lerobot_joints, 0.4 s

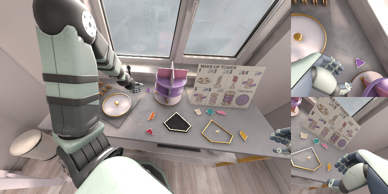R joints 155 60 59 129 76 -6 -24, 429 -265 278, 1 0 -100, 100 0 1, 29, tips 13 19 104, 18 60 105, 3 61 105, -10 62 103. L joints 154 13 -23 127 -10 5 113, 491 340 162, 80 -37 -47, 20 -58 79, 30, tips 13 -18 104, 18 -61 105, 3 -60 105, -10 -61 102. Torso joints 673. Base. Head 34 50. Camera 117 43 622, 53 36 -77, 56 -83 0
{"right_j1.pos": 155.1, "right_j2.pos": 60.2, "right_j3.pos": 59.0, "right_j4.pos": 128.8, "right_j5.pos": 76.3, "right_j6.pos": -6.3, "right_j7.pos": -24.3, "right_grip.pos": 36, "right_thumb_x.pos": 12.9, "right_thumb_y.pos": 18.5, "right_thumb_z.pos": 104.4, "right_index_x.pos": 17.7, "right_index_y.pos": 60.3, "right_index_z.pos": 105.4, "right_middle_x.pos": 2.9, "right_middle_y.pos": 60.6, "right_middle_z.pos": 105.5, "right_ring_x.pos": -10.5, "right_ring_y.pos": 61.6, "right_ring_z.pos": 102.5, "left_j1.pos": 154.2, "left_j2.pos": 13.1, "left_j3.pos": -22.7, "left_j4.pos": 126.5, "left_j5.pos": -9.6, "left_j6.pos": 5.4, "left_j7.pos": 113.2, "left_grip.pos": 37, "left_thumb_x.pos": 12.6, "left_thumb_y.pos": -18.4, "left_thumb_z.pos": 104.1, "left_index_x.pos": 17.6, "left_index_y.pos": -60.6, "left_index_z.pos": 105.2, "left_middle_x.pos": 3.2, "left_middle_y.pos": -60.5, "left_middle_z.pos": 105.4, "left_ring_x.pos": -10.4, "left_ring_y.pos": -61.3, "left_ring_z.pos": 102.4, "t1.pos": 673.2, "forward.pos": 0.0, "left.pos": 0.0, "turn_left.pos": 0.0, "pan.pos": 34.3, "tilt.pos": 50.0}

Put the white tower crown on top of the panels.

{"right_j1.pos": 155.2, "right_j2.pos": 60.2, "right_j3.pos": 59.0, "right_j4.pos": 128.7, "right_j5.pos": 76.3, "right_j6.pos": -6.4, "right_j7.pos": -24.3, "right_grip.pos": 37, "right_thumb_x.pos": 13.0, "right_thumb_y.pos": 18.3, "right_thumb_z.pos": 104.4, "right_index_x.pos": 17.7, "right_index_y.pos": 60.2, "right_index_z.pos": 105.5, "right_middle_x.pos": 2.9, "right_middle_y.pos": 60.6, "right_middle_z.pos": 105.5, "right_ring_x.pos": -10.4, "right_ring_y.pos": 61.5, "right_ring_z.pos": 102.5, "left_j1.pos": 149.6, "left_j2.pos": 2.8, "left_j3.pos": -29.0, "left_j4.pos": 129.2, "left_j5.pos": -1.9, "left_j6.pos": 1.9, "left_j7.pos": 93.9, "left_grip.pos": 37, "left_thumb_x.pos": 12.8, "left_thumb_y.pos": -17.7, "left_thumb_z.pos": 103.9, "left_index_x.pos": 17.5, "left_index_y.pos": -60.5, "left_index_z.pos": 105.2, "left_middle_x.pos": 3.2, "left_middle_y.pos": -60.4, "left_middle_z.pos": 105.4, "left_ring_x.pos": -10.4, "left_ring_y.pos": -61.3, "left_ring_z.pos": 102.3, "t1.pos": 672.5, "forward.pos": 0.0, "left.pos": 0.0, "turn_left.pos": 0.0, "pan.pos": 34.3, "tilt.pos": 50.0}
